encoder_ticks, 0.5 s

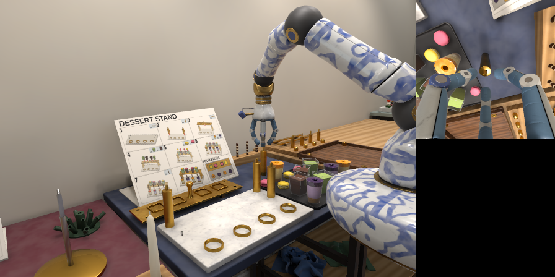R joints -24 48 -47 87 38 62 17, 578 -60 135, 0 0 -100, 64 -76 0, 33, tips 0 -24 147, 21 12 146, -21 12 146. Torso joints 525. Base. Camera -152 753 399, 78 -58 -22, -61 -79 -4
1780,2589,1512,3043,2480,2751,2244,33,0,-24,147,21,12,146,-21,12,146,525,0,0,2048

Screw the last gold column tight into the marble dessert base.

1791,2613,1533,3058,2497,2713,2230,37,0,-27,147,23,13,146,-23,13,146,525,0,0,2048
